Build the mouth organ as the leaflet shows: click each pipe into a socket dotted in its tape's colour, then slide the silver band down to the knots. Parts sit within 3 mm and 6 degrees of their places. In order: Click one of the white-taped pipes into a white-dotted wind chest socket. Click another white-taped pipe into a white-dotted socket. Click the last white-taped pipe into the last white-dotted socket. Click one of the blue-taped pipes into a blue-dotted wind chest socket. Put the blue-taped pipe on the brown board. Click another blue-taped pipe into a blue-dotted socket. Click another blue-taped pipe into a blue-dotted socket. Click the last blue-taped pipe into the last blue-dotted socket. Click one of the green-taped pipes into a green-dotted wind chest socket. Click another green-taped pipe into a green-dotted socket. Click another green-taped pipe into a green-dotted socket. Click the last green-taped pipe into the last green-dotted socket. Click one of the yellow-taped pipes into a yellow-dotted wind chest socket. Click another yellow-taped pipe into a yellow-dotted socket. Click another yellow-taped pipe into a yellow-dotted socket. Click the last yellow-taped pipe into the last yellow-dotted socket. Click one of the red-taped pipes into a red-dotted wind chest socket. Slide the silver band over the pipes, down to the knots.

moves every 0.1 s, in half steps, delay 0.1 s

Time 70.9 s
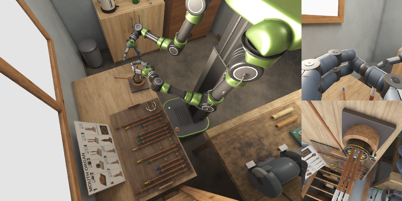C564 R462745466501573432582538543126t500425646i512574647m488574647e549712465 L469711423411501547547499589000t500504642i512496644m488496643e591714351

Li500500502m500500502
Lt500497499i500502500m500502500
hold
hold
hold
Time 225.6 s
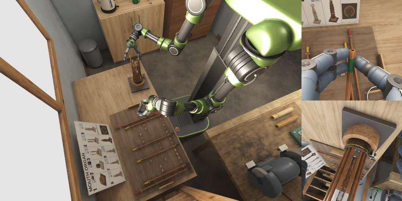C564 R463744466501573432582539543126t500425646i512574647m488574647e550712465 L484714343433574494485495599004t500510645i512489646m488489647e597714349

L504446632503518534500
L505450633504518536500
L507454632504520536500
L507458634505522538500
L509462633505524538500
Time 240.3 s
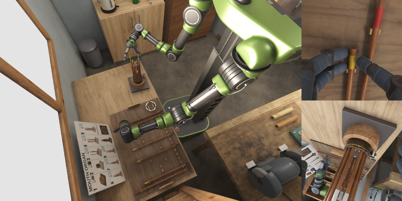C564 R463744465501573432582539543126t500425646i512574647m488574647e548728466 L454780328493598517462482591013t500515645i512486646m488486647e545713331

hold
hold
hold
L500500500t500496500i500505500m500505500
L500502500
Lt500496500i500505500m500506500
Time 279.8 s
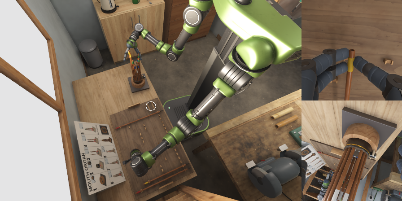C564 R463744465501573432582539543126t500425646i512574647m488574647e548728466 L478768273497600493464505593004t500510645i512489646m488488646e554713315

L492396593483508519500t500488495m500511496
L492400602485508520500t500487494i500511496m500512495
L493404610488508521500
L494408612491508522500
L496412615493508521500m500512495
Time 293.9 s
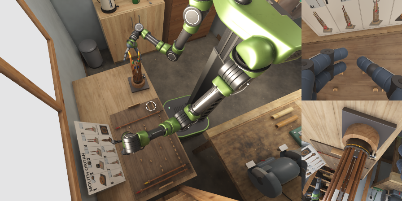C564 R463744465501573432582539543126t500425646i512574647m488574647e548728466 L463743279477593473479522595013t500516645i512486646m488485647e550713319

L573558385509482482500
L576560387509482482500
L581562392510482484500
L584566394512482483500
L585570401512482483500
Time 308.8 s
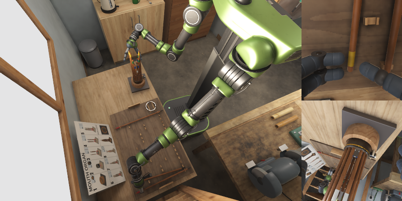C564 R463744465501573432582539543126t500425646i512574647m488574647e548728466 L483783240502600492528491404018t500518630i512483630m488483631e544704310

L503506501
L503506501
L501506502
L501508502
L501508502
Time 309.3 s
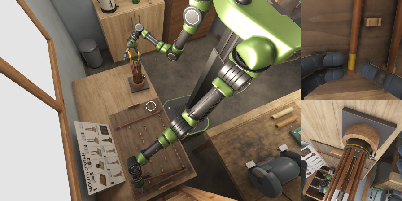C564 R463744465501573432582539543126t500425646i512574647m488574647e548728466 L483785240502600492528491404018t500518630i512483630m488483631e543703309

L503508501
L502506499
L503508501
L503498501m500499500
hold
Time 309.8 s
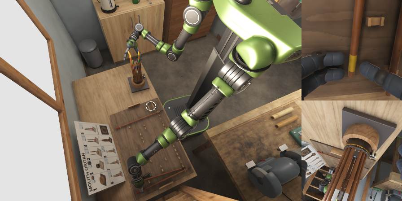C564 R463744466501573432582539543126t500425646i512574647m488574647e548728466 L482786240502600492528491404018t500518630i512483630m488484630e542702309

Li500500501
hold
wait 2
Lt500499499i500501500m500501500
Lt500494499i500505500m500505500
Lt500495500
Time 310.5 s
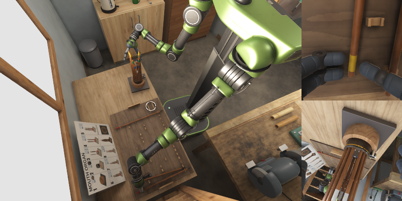C564 R463744465501573432582539543126t500425646i512574647m488574647e548728466 L482786240502600492528492404017t500518629i512484630m488483630e542702309

Lt500495500i500505500m500505500
Lt500495500i500505500m500505500
Lt500495500i500505500m500505500
L503498501t500495500i500505500m500505500
L503502501t500497497i500503498m500502498
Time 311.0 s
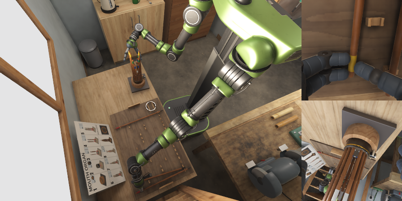C564 R463744465501573432582539543126t500425646i512574647m488574647e548728466 L482786240502600492528491404004t500511630i512490631m488490631e542703309

L503506501t500497497m500502498
hold
Li500502499
L504504500
hold
hold
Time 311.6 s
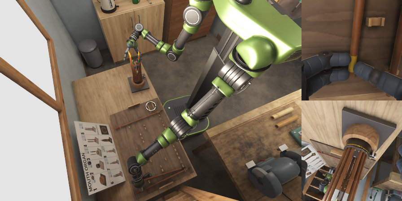C564 R463744466501573432582539543126t500425646i512574647m488574647e548728466 L482786240502600492528491404003t500511629i512490630m488490630e542702309

L503506501
hold
hold
L504504500
hold
hold
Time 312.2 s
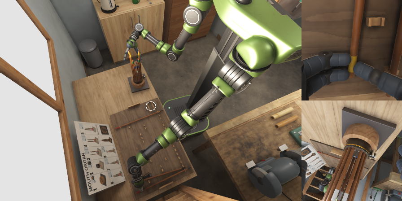C564 R463745466501573432582539543126t500425646i512574647m488574647e548728466 L482786240502600492528491404003t500511629i512490630m488490630e542702309

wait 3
L503506501
hold
hold
L503504501
hold
hold
L502498499
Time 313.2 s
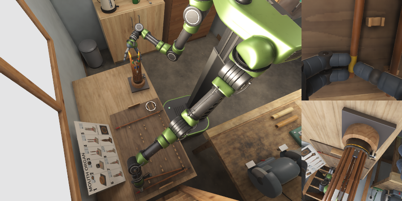C564 R463745466501573432582539543126t500425646i512574647m488574647e548728466 L482786240502600492528491404003t500511629i512491630m488490630e542702309

L503494501
L503488501
L504482500
L504476500
L503474501i500502499
L503472501t500498500m500502500
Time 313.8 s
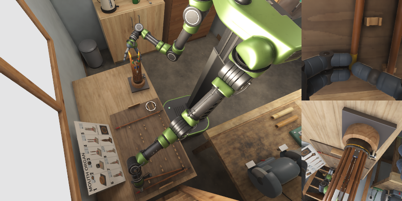C564 R463744465501573432582539543126t500425646i512574647m488574647e548728466 L483784240502600492528492404000t500508627i512492630m488492629e544704310

L501474502t500499502i500502501m500502501
L503478501t500498502i500503501m500503501
Lt500497498i500503499m500503499
L503492501t500489492i500509495m500509495
Lt500483486i500514491m500514491
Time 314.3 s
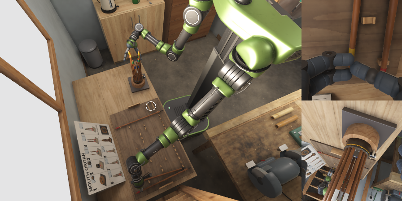C564 R463744465501573432582539543126t500425646i512574647m488574647e548728466 L483780240502600492528491404000t500505628i512495630m488495630e545705311

Lt500486490i500511493m500511493
L505494502t500491493i500508495m500508495
L513484505t500500498i500500498m500500498
L529476508t500512503i500490502m500490502
L553476517t500518504i500484503m500484503
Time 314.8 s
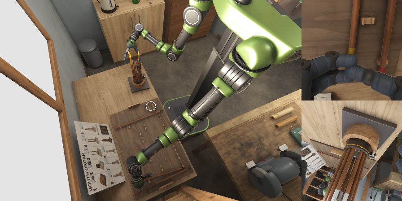C564 R463744465501573432582539543126t500425646i512574647m488574647e548728466 L483779240502600492528491404000t500501624i512498628m488498628e546706311

L575482521
L594490528t500509503
L599496530
L591504527i500499500m500499500
L573508522i500501500m500501500
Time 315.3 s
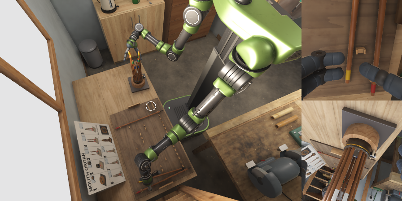C564 R463744465501573432582539543126t500425646i512574647m488574647e548728466 L499776244502600492528491404020t500519629i512482631m488482631e562720321

L549510514t500499500
L530510507
hold
L508504503
hold
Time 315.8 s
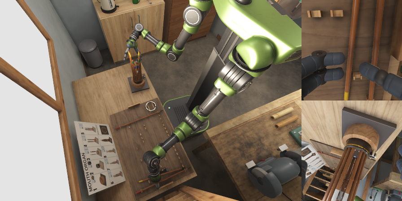C564 R463744465501573432582539543126t500425646i512574647m488574647e548728466 L507778247502600492528492404018t500518629i512483631m488483631e567722324

hold
hold
L501510502
L502522504500502500500
L502532504
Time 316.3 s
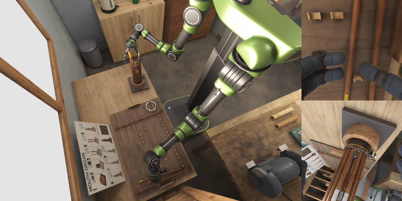C564 R463744465501573432582539543126t500425646i512574647m488574647e548728466 L507779247502600492527491404018t500518629i512483631m488483631e568723324

L504534503
L503524501
hold
hold
hold
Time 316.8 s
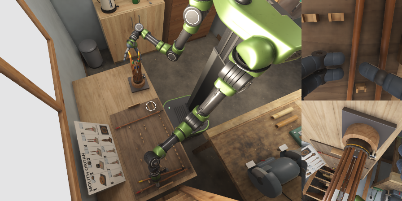C564 R463744465501573432582539543126t500425646i512574647m488574647e548728466 L508784247502600492527491404018t500518629i512483631m488483631e568723324

hold
hold
hold
L502500499
hold
hold
L500498500
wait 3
L502500499
L502504499
L502506499
L503508501
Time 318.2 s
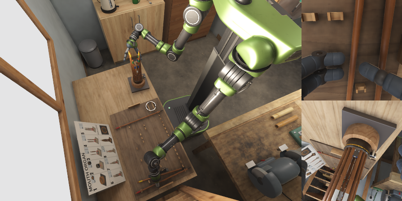C564 R463744465501573432582539543126t500425646i512574647m488574647e548728466 L507784247502600492527491404018t500518629i512483631m488483631e567722324

L503508501
L503508501
L503508501
L502508499
L500508500
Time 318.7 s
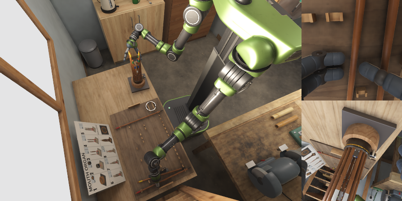C564 R463744465501573432582539543126t500425646i512574647m488574647e548728466 L508786247502600492527491404018t500518629i512483631m488483631e567722324

L502498499
Li500499500
hold
Li500499500
hold
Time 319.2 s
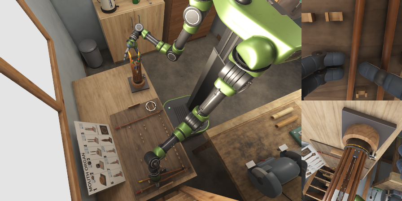C564 R463745465501573432582539543126t500425646i512574647m488574647e548728466 L508786247502600492527492404018t500518629i512483630m488483631e567722324

Lm500499500
Lt500495500i500505500m500505500
hold
Lt500495500i500505500m500505500
Lt500495500i500505500m500505500
L501498502t500495500i500505500m500505500
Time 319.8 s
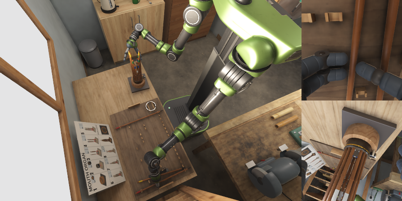C564 R463744465501573432582539543126t500425646i512574647m488574647e548728466 L508786247502600492527491404009t500513629i512487630m488488631e567722324

Lt500495500i500505500m500505500
L501502502t500498498i500502499m500502498
L502506499t500490492i500507495m500508494
L502508499t500491493m500507495
Lt500494497i500504498m500505498
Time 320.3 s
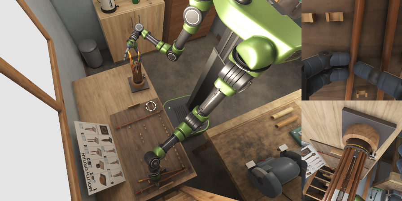C564 R463744465501573432582539543126t500425646i512574647m488574647e548728466 L508786247502600492527491404002t500510629i512491630m488491630e567722324

Lt500498500i500502500m500503500
Lm500502500
Li500502499
hold
hold
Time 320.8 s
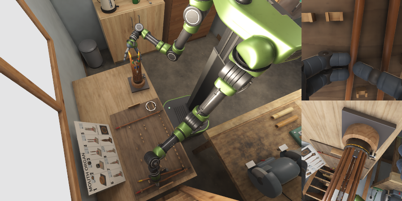C564 R463745466501573432582539543126t500425646i512574647m488574647e548728466 L507786247502600492527491404003t500510629i512490630m488490630e567722324

hold
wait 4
L502508499
hold
L503506501
hold
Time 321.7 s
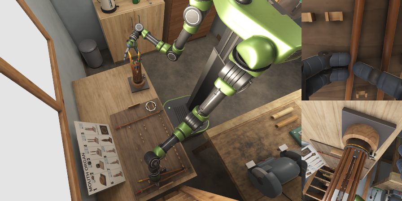C564 R463744466501573432582539543126t500425646i512574647m488574647e548728466 L507786247502600491527491404003t500510629i512490630m488490630e567722324

hold
hold
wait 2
L502498499
L502496499
L502488499
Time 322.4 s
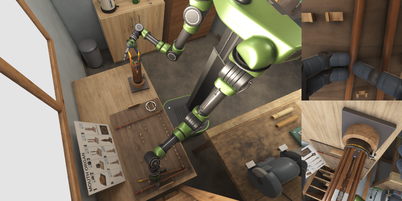C564 R463745465501573432582539543126t500425646i512574647m488574647e548728466 L507786247502600492527491404003t500510629i512490630m488490631e567722324

L503482501
L503476501m500503498
L503474501t500498499
L502474499t500498499i500502500m500502499
L500476500t500498499m500502500
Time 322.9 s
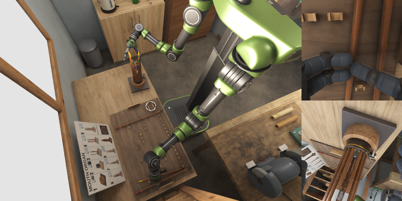C564 R463744465501573432582539543126t500425646i512574647m488574647e548728466 L508782247502600492527491404000t500507628i512492629m488493629e568723324

L500482500t500498499i500502500m500502500
Lt500497499i500503499m500503499
Lt500497499m500503499
L503498501t500496499i500503499m500503499
Lt500499500i500501500m500501500
Lt500501501i500500501m500500501
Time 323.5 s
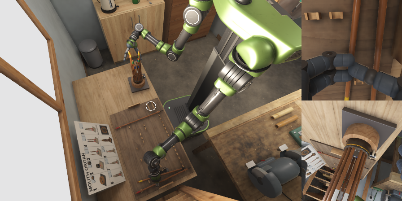C564 R463744465501573432582539543126t500425646i512574647m488574647e548728466 L508780247502600492527491404000t500504627i512495629m488495629e568723324

L502494499t500501501
L500480500503500501500
L502466499508500503500
L509454500516500506500t500495497i500504498m500504498
L516450501521500506500t500491494i500507496m500507496
L521456503522500505500i500507496m500507496
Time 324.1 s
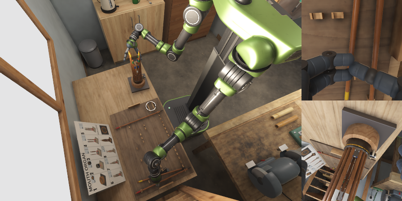C564 R463744465501573432582539543126t500425646i512574647m488574647e548728466 L508776247501600495527495404000t500505628i512495630m488495630e568722323

L520466504518502505500t500497498i500503498m500504498
L514478502t500501502i500500501m500500501
hold
L504496500503500501500
hold
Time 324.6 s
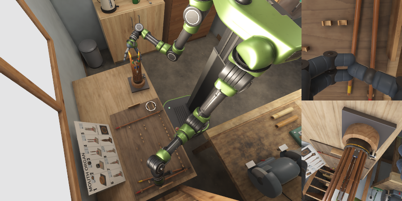C564 R463744465501573432582539543126t500425646i512574647m488574647e548728466 L511769248498600506526506404000t500504629i512496631m488496631e569722321

hold
hold
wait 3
Lt500502502i500499501m500499501
Lt500515512i500489509m500487510
Lt500539521i500464519m500464519
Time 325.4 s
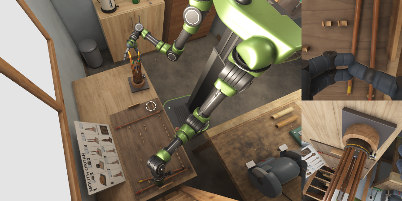C564 R463744465501573432582539543126t500425646i512574647m488574647e548728466 L511770247498600507526507404000t500507632i512493633m488493634e569722321

Lt500557516i500446517m500447517
Lt500553505i500451508m500449507
Li500466498m500465498
Lt500515497i500481496m500481496
Lt500508498i500488497m500490497
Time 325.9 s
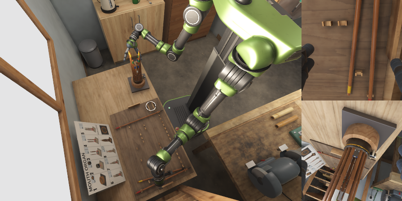C564 R463744465501573432582539543126t500425646i512574647m488574647e548728466 L511770247498600507526507404119t500569647i512435649m488433649e569722321

hold
Lt500494499i500506499m500506499
Lt500489500i500512500m500511500
Lt500489499m500511499
Lt500490499i500510499m500510499
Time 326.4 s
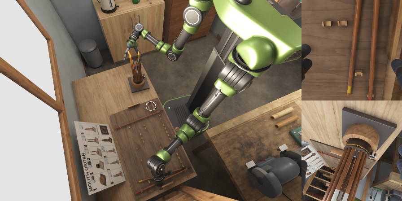C564 R463744465501573432582539543126t500425646i512574647m488574647e548728466 L511770247498600507526507404110t500564646i512437647m488438647e569722321

Lt500489499i500510499m500511499
Lt500488500i500511500m500512500
Lt500487500i500512500m500513500
Lt500487500i500512500m500513500
Lt500488500i500512500m500512500
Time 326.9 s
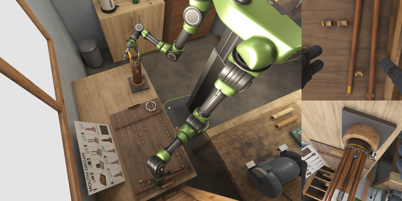C564 R463744465501573432582539543126t500425646i512574647m488574647e548728466 L511770247498600507526507404075t500546645i512454647m488455646e569722321

Lt500488500i500512500m500512500
Lt500488500i500512500m500512500
Lt500488500i500512500m500512500
Lt500488500i500512500m500512500
Lt500488500i500512500m500512500
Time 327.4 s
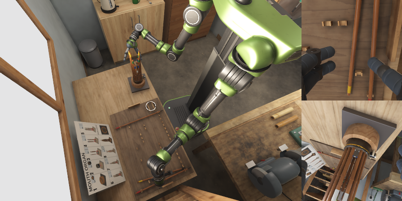C564 R463744465501573432582539543126t500425646i512574647m488574647e548728466 L511770247498600507526507404043t500530645i512469647m488471646e569722321

Lt500488500i500512500m500512500
Lt500498500i500502500m500502500
Lt500488496i500510497m500509497
Lt500496500i500505500m500504500
Lt500489496i500509497m500509497
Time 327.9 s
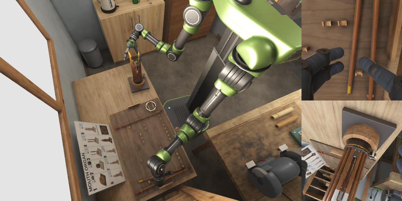C564 R463744465501573432582539543126t500425646i512574647m488574647e548728466 L511770247498600507526507404013t500514644i512484646m488485645e569722321

Lt500502502i500500501m500499501
Lt500495499i500504499m500503499
Lt500488495i500510497m500509497
Lt500500501i500500501m500500501
Lt500507503i500496502m500496502
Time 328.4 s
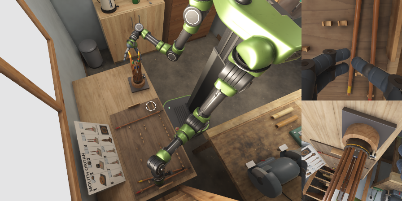C564 R463744465501573432582539543126t500425646i512574647m488574647e548728466 L511770247498600507526507404000t500505641i512492644m488492644e569722321

hold
hold
hold
Lt500501500
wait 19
L503504501
L503508501
